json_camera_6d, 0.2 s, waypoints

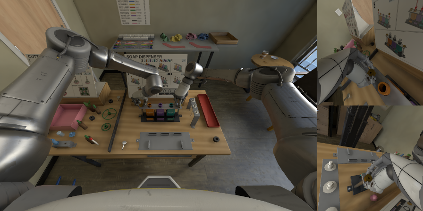R 144 -10 716, 1 64 77, -67 58 -47, 19, tips 16 32 134, 27 68 136, 6 67 135, -11 47 60. L -118 -8 716, 0 65 76, 95 23 -19, 19, tips 16 -33 134, 26 -68 135, 6 -68 135, -11 -47 60. Base. Head 0 50. Camera 688, 0 -64 -77
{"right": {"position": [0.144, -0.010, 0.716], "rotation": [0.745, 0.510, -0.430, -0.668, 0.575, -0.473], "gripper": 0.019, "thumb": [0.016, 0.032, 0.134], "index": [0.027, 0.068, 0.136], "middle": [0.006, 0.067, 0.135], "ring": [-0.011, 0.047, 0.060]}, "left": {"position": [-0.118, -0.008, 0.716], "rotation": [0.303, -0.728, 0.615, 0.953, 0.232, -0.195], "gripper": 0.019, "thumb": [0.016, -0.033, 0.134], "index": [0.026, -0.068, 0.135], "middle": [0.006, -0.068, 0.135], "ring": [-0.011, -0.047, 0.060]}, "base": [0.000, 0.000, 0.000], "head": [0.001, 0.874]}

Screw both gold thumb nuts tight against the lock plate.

{"right": {"position": [0.145, -0.009, 0.716], "rotation": [0.876, 0.371, -0.309, -0.483, 0.677, -0.555], "gripper": 0.022, "thumb": [0.016, 0.031, 0.134], "index": [0.026, 0.070, 0.136], "middle": [0.006, 0.068, 0.135], "ring": [-0.011, 0.046, 0.060]}, "left": {"position": [-0.118, -0.008, 0.716], "rotation": [0.067, -0.767, 0.638, 0.998, 0.053, -0.042], "gripper": 0.021, "thumb": [0.016, -0.032, 0.134], "index": [0.026, -0.069, 0.135], "middle": [0.006, -0.070, 0.135], "ring": [-0.011, -0.047, 0.060]}, "base": [0.000, 0.000, 0.000], "head": [0.002, 0.873]}
